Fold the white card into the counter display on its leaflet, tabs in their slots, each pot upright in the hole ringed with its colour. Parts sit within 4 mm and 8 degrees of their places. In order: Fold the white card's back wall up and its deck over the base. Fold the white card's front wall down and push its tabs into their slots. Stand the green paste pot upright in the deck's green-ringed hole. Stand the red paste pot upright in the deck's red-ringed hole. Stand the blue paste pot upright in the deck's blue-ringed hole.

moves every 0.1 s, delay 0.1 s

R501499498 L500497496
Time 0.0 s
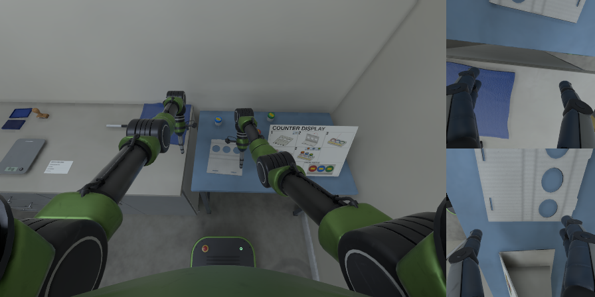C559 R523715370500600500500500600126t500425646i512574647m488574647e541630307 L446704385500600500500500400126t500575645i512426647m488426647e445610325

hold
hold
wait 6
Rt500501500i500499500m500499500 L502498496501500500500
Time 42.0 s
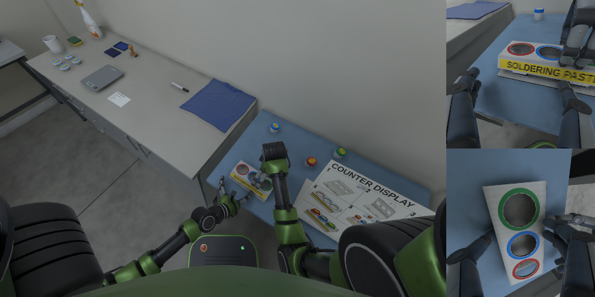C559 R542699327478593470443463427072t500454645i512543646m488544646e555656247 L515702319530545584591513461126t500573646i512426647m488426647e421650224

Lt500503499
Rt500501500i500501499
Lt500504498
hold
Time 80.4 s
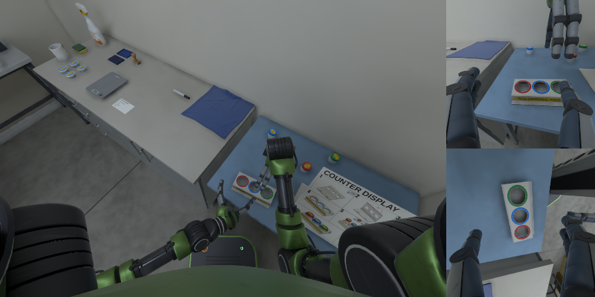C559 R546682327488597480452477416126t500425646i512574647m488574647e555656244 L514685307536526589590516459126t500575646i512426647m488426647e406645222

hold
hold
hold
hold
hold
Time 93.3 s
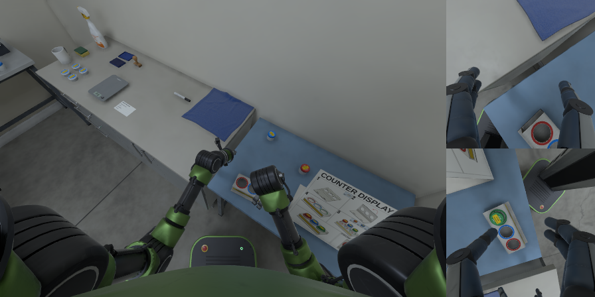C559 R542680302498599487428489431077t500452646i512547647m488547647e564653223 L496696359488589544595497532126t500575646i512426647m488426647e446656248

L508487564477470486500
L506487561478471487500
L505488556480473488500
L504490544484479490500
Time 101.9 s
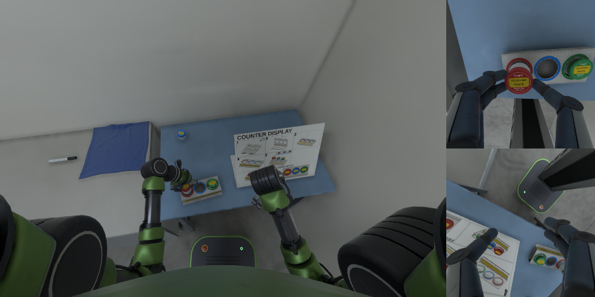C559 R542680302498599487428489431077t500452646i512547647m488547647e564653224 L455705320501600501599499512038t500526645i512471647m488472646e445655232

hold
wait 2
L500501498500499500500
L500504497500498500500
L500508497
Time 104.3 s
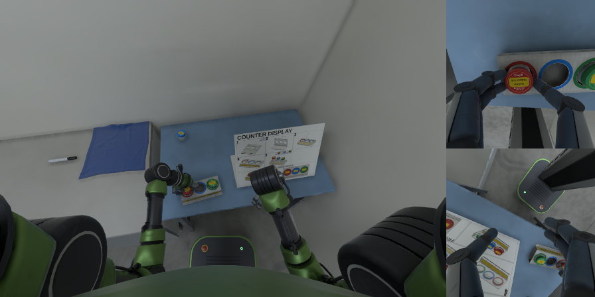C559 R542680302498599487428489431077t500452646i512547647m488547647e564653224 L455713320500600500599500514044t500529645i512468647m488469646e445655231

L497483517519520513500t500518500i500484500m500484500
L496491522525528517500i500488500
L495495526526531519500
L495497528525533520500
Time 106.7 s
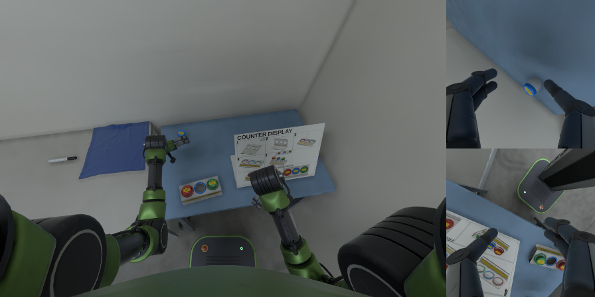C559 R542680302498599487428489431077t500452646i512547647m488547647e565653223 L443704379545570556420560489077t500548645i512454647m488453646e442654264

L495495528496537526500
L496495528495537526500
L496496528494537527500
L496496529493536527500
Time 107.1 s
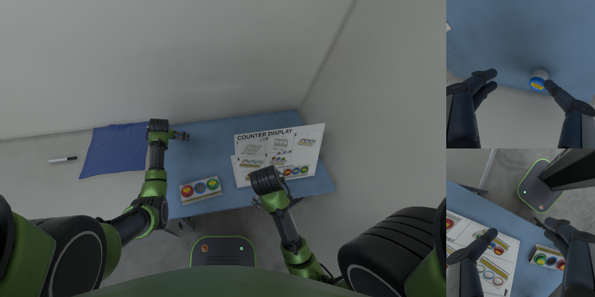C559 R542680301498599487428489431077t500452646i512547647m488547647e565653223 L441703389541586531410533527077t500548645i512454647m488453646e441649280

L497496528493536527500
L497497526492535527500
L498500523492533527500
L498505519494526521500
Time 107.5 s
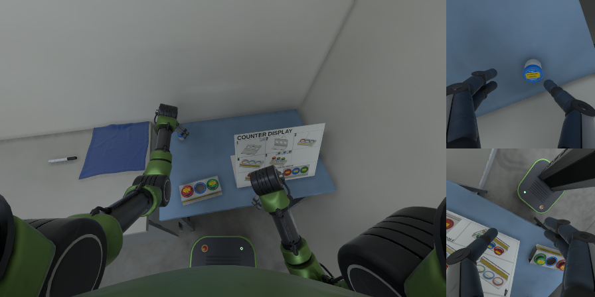C559 R542680301498599487428489431077t500452646i512547647m488547647e565653223 L439703398520598509423510563077t500548645i512454647m488453646e443641296

L499509513496517514500
L499508507
hold
hold
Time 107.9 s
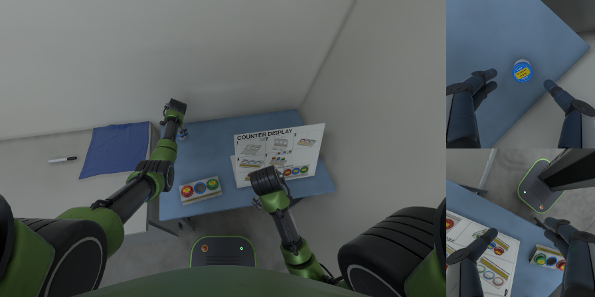C559 R541680301498599487428489431077t500452646i512547647m488547647e565653223 L438706404500600500440500580077t500548645i512454647m488453646e446634305

hold
hold
hold
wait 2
L500499499
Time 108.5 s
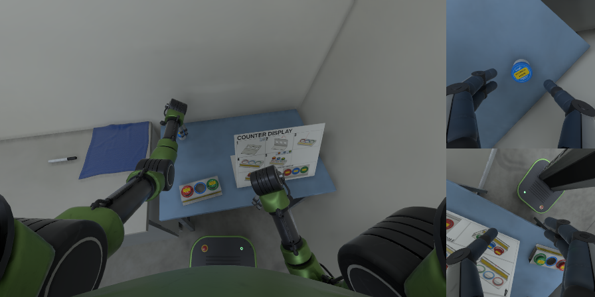C559 R542680301498599487428489431077t500452646i512547647m488547647e565653223 L438706404500600500440500580077t500548645i512454647m488453646e446634305

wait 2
L500510500t500494500i500505500m500505500
L500520502500501501500
L500526502m500505500
L500524502t500495500i500505500m500505500
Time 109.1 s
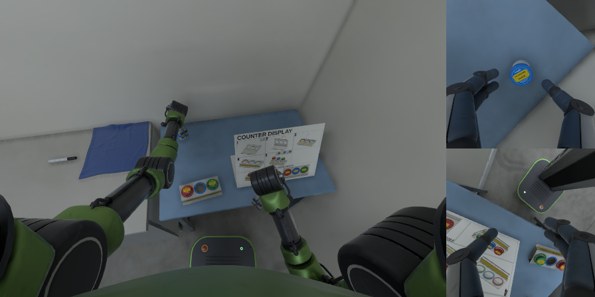C559 R542680301498599487428489431077t500452646i512547647m488547647e565653223 L438711405500600500441500580068t500543645i512458647m488457646e446632308

L500517500t500495500i500505500m500505500
Lt500495500i500505500m500505500
Lt500495500i500505500m500505500
L500499499t500495500i500505500m500505500
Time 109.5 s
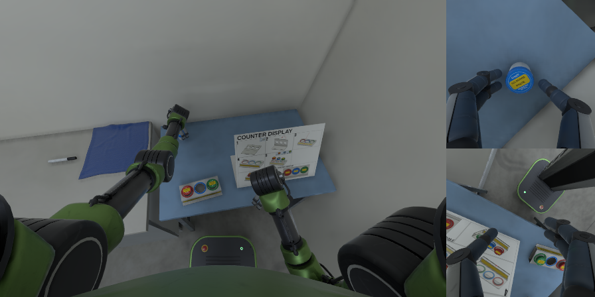C559 R542680301498599487428489431077t500452646i512547647m488547647e565653223 L438716405499600500441500581058t500537645i512463647m488462646e446629310

Lt500495500i500505500m500505500
Lt500495500i500505500m500505500
Lt500495500i500505500m500505500
Lt500495500i500505500m500505500
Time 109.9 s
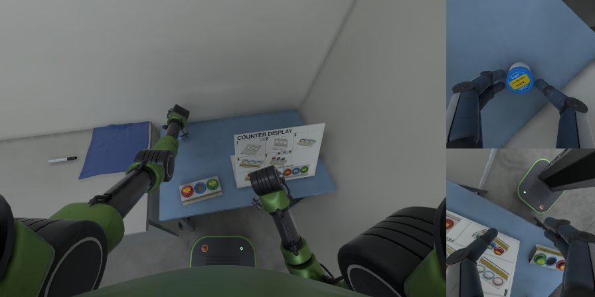C559 R542680301498599487428489431077t500452646i512547647m488547647e565653223 L438716406499600500441500581048t500532645i512468647m488467647e446629310

Lt500495500i500505500m500505500
Lt500495500i500506500m500505500
Lt500501500i500501500m500505500
Lt500501500m500505500
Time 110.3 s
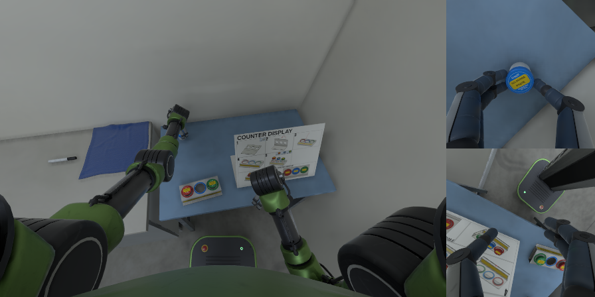C559 R542680301498599487428489431077t500452646i512547647m488547647e565653223 L438716406499600500441500581040t500529646i512471647m488472647e446629310

Lt500495499i500505499m500503500
Lt500488497i500508498m500504499
L500498499m500504498
L500496498t500489497i500508498m500506498
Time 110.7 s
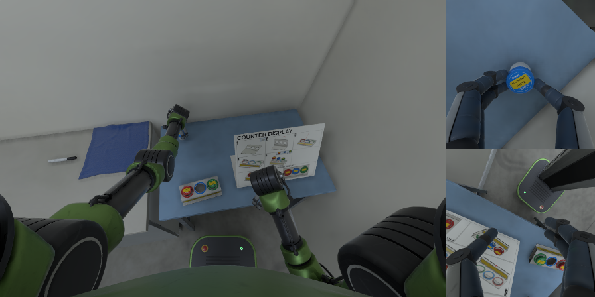C559 R542680301498599487428489431077t500452646i512547647m488547647e565653223 L438716406499600500441500581039t500528645i512471647m488473647e446629310

L501489495500499499500i500509498m500507498
L503482491501496497500i500510498
L504481485503487489500
L505484481505477481500t500489497i500511497m500508498
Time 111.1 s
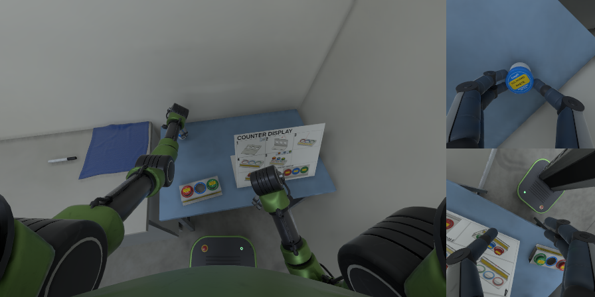C559 R542680301498599487428489431077t500452646i512547647m488547647e565653223 L438712404502600501438500579038t500527645i512471647m488473646e446632307

L505490477506470476500t500488497i500512497m500509498
L506494474507467474500t500487497m500510498
L507497472506466474500i500512497
L508498471505466474500
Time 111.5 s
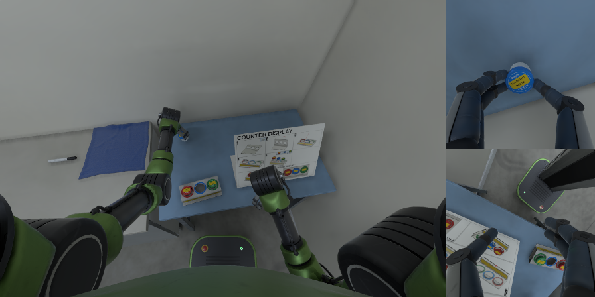C559 R542680301498599487428489431077t500452646i512547647m488547647e565653223 L441709397527595514417516553038t500527645i512471647m488473646e443641295

L509498471504465475500
L510498470503465475500
L510498470502465476500
L511498470501465476500
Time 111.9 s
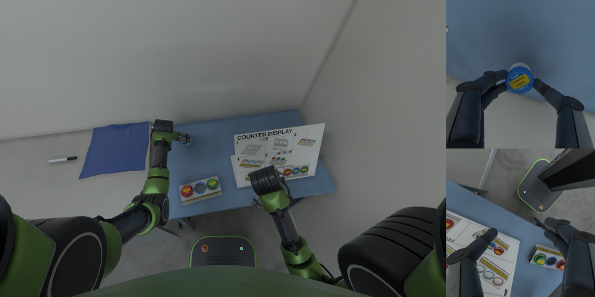C559 R542680301498599487428489431077t500452646i512547647m488547647e565653223 L445708387544583535410541517038t500527645i512471647m488474647e442649280

L511498470500464476500
L511498469499464476500
L511498469498464477500
L512498469496464478500
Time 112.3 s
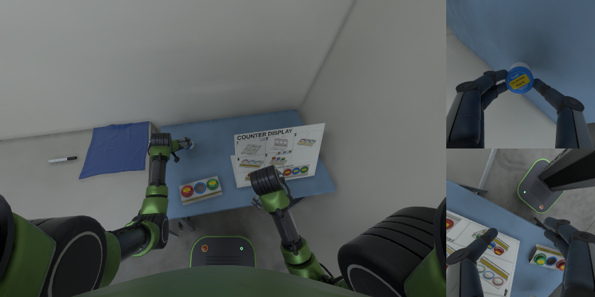C559 R542680301498599487428489431077t500452646i512547647m488547647e565653223 L449707377546569555427565480038t500527645i512471647m488474647e443654266

L513498469495463478500
L513498469493463478500
L513497468492463479500
L513497469490464479500
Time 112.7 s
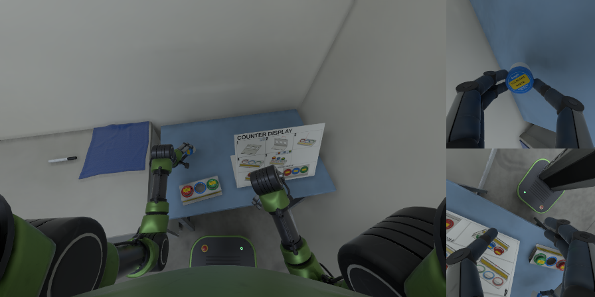C559 R542680302498599487428489431077t500452646i512547647m488547647e564653224 L453706366533562571468578446038t500527645i512471647m488474647e444656249

L513497469488464480500
L513496469487464481500
L513496468485464482500
L514496468483464482500
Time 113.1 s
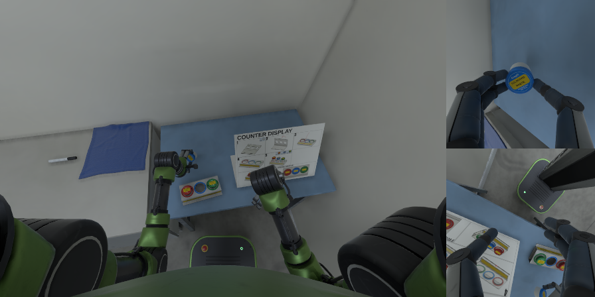C559 R542680302498599487428489431077t500452646i512547647m488547647e564653224 L457705357518566573508573432038t500527645i512471647m488474647e444656243

L514495468481465483500
L514496467479466484500
L514495467478467486500
L513495468476467487500
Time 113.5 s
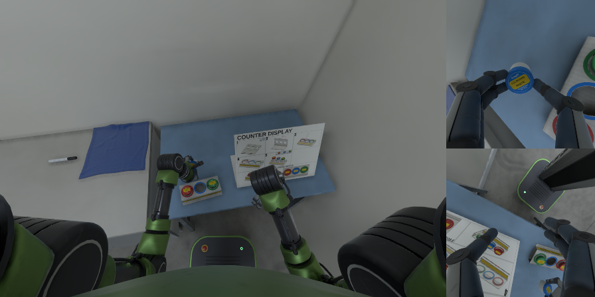C559 R541680302498599487428489431077t500452646i512547647m488547647e564653224 L462704345503580560551550430038t500527645i512471647m488474647e444656238

L514495467474468488500
L514496467471469489500
L514497467469471491500
L513498469469473492500
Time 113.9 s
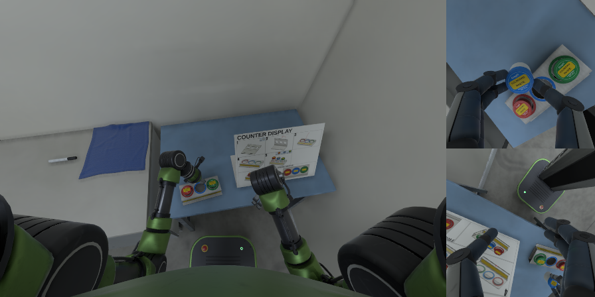C559 R541680302498599487428489431077t500452646i512547647m488547647e564653224 L467703332498596526584516448038t500527645i512471647m488474647e444656241

L510502474475479495500
L507505481482486497500
L504505488490493498500
L502502494495497499500
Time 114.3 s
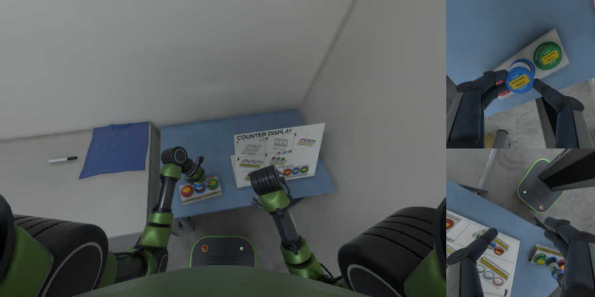C559 R541680302498599487428489431077t500452646i512547647m488547647e564653224 L470705324499600502593502463038t500527645i512471647m488474647e444656243

hold
hold
hold
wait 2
L500507499501501500500
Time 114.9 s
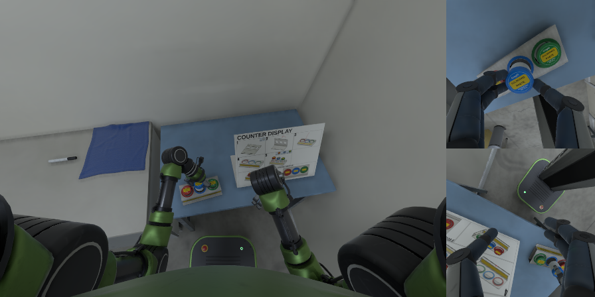C559 R541680302498599487428489431077t500452646i512547647m488547647e564653224 L470705323500600500593500464038t500527645i512471647m488474647e444656244

L500515499
L500521499500502500500
L500521499500501500500
L500518499
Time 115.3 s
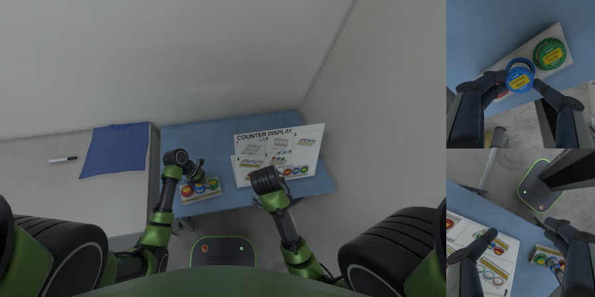C559 R541680302498599487428489431077t500452646i512547647m488547647e564653224 L470711323500600500593500463038t500527645i512471647m488474647e444656244

L500514499
L500509499
L500504499
hold
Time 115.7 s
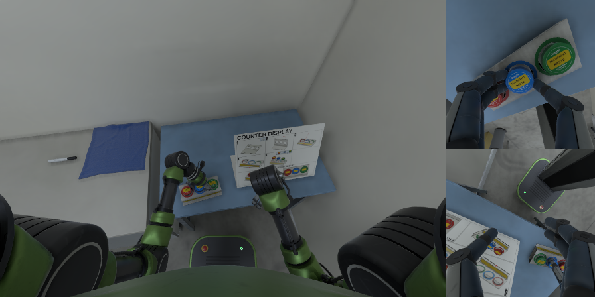C559 R541680302498599487428489431077t500452646i512547647m488547647e564653224 L470715323500600500593500463038t500527645i512471647m488474647e444656244

L500500499
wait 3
Lt500490498i500509498m500508498
L500499499t500497499i500503499m500503499
Lt500501500i500499500m500499500
Lt500502500i500498500m500498500
Lt500503500i500497500m500497500
L500497499t500504500i500496500m500496500
L500491499
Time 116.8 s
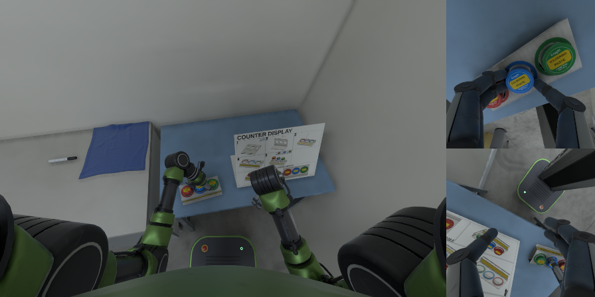C559 R541680302498599487428489431077t500452646i512547647m488547647e564653224 L470715323500600500593500463043t500530645i512469647m488471647e444656244

L499483500i500499500m500497500
L499476502502500499500
L498471506505500499500t500501500
L497468513510500498500
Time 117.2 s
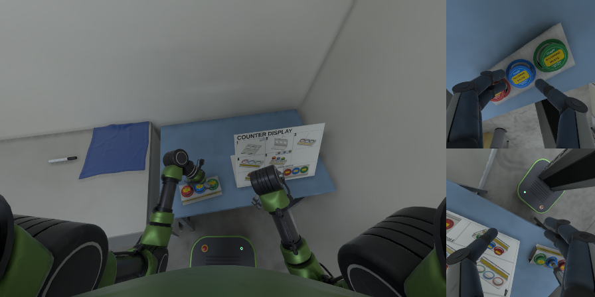C559 R541680302498599487428489431077t500452646i512547647m488547647e564653224 L470709324500600501593500463048t500533645i512467647m488468647e444656244

L495467520515500496500
L494467524518500495500
L494468525519500495500
L495472521516500496500
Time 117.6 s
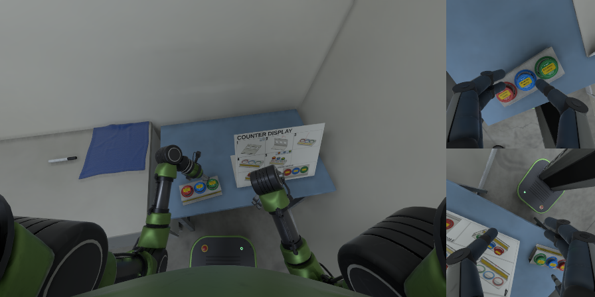C559 R541680302498599487428489431077t500452646i512547647m488547647e564653224 L469698332505598519593502463049t500533645i512467647m488468647e444656243

L496478517513500497500
L498486510508500498500
hold
hold
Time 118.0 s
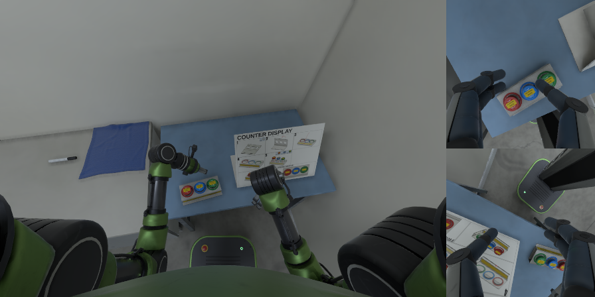C559 R542680302498599487428489431077t500452646i512547647m488547647e564653224 L468691338508594533593504464049t500533645i512467647m488468647e444656242

hold
hold
hold
hold
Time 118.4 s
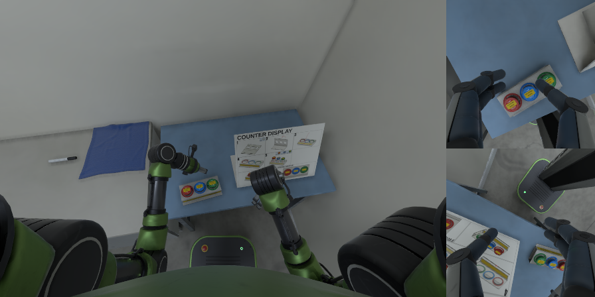C559 R541680302498599487428489431077t500452646i512547647m488547647e564653224 L468691338509594533593504464049t500533645i512467647m488468647e444656242

hold
hold
hold
hold
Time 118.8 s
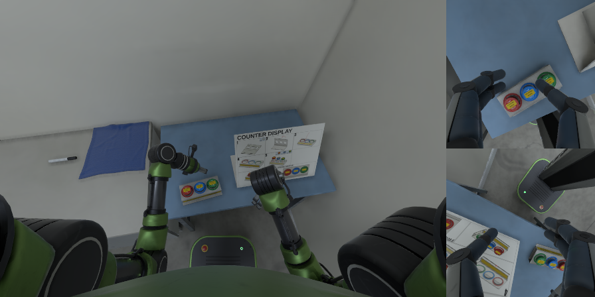C559 R542680302498599487428489431077t500452646i512547647m488547647e564653224 L468691338509594533593504464049t500533645i512467647m488468647e444656242

done
